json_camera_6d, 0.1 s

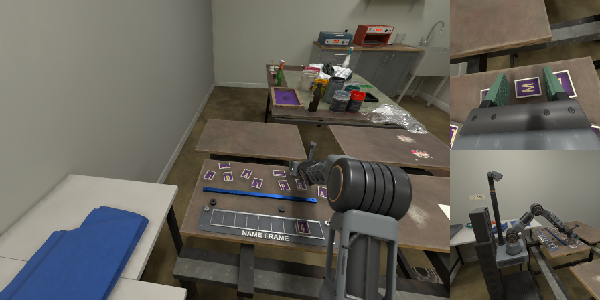R 329 75 851, 10 -4 99, 99 8 -10, 61. Base. Head 9 37. Camera 628, 0 -79 -61
{"arm": {"position": [0.329, 0.075, 0.851], "rotation": [0.073, -0.996, -0.043, 0.992, 0.077, -0.098], "gripper": 0.061}, "base": [0.000, 0.000, 0.000], "head": [0.150, 0.654]}

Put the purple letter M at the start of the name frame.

{"arm": {"position": [0.329, 0.084, 0.858], "rotation": [0.067, -0.997, -0.044, 0.993, 0.071, -0.091], "gripper": 0.061}, "base": [0.000, 0.000, 0.000], "head": [0.148, 0.656]}
